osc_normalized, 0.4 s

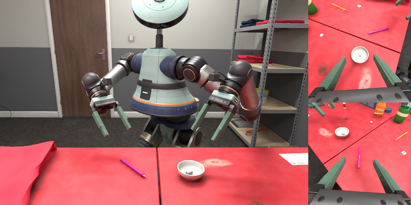R 479 211 113, 6 77 -64, 100 -7 0, 80. L 333 464 138, 58 -16 -80, -27 -96 0, 80. Camera 878 767 405, -70 -66 -27, -69 72 1

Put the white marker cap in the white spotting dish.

done
